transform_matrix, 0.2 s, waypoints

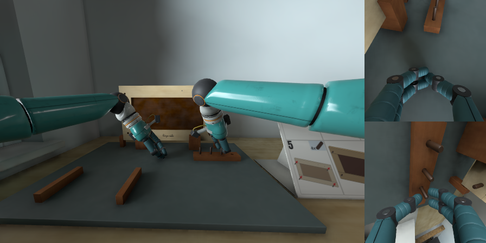R 633 -125 62, 46 -36 -81, 89 23 39, 10, tips 0 -14 145, 12 13 147, -12 13 146. L 624 103 34, 12 -57 -81, -98 -19 -2, 0, tips 0 8 144, 12 -2 146, -12 0 142. Base. Head 3 10. Camera 200 4 237, 98 5 -18, 5 -100 0
right matrix: -0.048 0.889 0.456 0.633 0.904 0.233 -0.358 -0.125 -0.424 0.395 -0.815 0.062; gripper: 0.010; thumb: 0.000 -0.014 0.145; index: 0.012 0.013 0.147; middle: -0.012 0.013 0.146
left matrix: 0.141 -0.982 0.123 0.624 -0.800 -0.186 -0.570 0.103 0.583 -0.018 -0.813 0.034; gripper: 0.000; thumb: 0.000 0.008 0.144; index: 0.012 -0.002 0.146; middle: -0.012 0.000 0.142
base: 0.000 0.000 0.000
head: 0.049 0.180

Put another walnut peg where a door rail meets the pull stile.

right matrix: -0.049 0.889 0.455 0.634 0.904 0.233 -0.358 -0.125 -0.424 0.394 -0.815 0.061; gripper: 0.002; thumb: 0.000 -0.009 0.145; index: 0.012 0.008 0.147; middle: -0.012 0.009 0.146
left matrix: 0.152 -0.982 0.109 0.620 -0.804 -0.187 -0.564 0.104 0.575 -0.002 -0.818 0.019; thumb: 0.000 0.007 0.144; middle: -0.012 -0.004 0.145
head: 0.047 0.180
